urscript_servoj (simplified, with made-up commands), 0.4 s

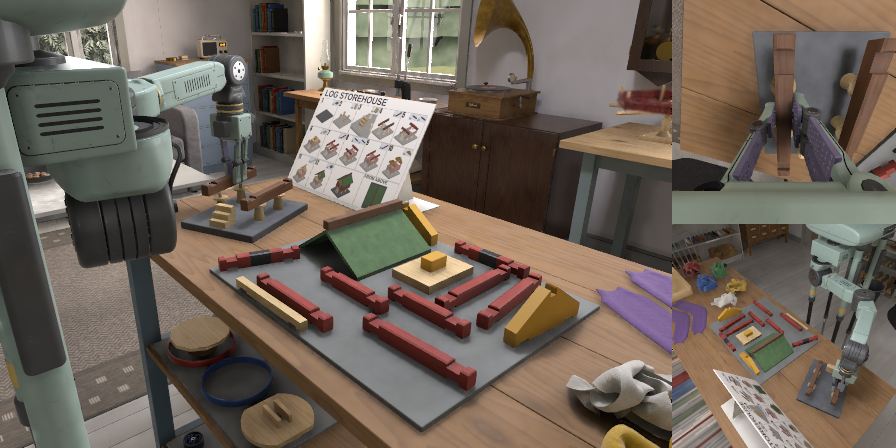R joints -80 99 88 57 83 97 -2, 639 512 898, 0 0 -100, 42 -91 0, 19. Torso joints 618. Base. Camera 65 -613 1253, 58 73 -37, 78 -62 0
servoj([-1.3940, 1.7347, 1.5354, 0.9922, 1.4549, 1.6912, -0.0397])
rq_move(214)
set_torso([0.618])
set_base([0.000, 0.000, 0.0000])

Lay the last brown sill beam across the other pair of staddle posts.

servoj([-1.4066, 1.7139, 1.5412, 1.0114, 1.4602, 1.6696, -0.0518])
rq_move(235)
